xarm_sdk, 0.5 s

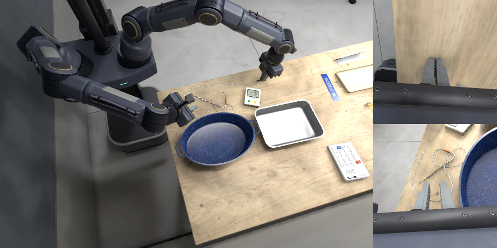R 451 322 139, -42 62 -66, 91 33 -26, 17. L 338 708 13, 0 -1 -100, 100 6 0, 2. Camera 819 210 819, -40 9 -91, 27 96 -2
right.set_servo_cartesian([450.8, 322.4, 138.7, -158.5, -44.9, 94.6])
right.set_gripper_position(133)
left.set_servo_cartesian([337.8, 707.9, 13.1, -180.0, 0.4, 93.4])
left.set_gripper_position(18)

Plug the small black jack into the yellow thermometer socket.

right.set_servo_cartesian([450.8, 322.3, 138.6, -158.5, -44.9, 94.6])
left.set_servo_cartesian([340.4, 701.9, 28.6, -180.9, 0.1, 93.9])
left.set_gripper_position(1)
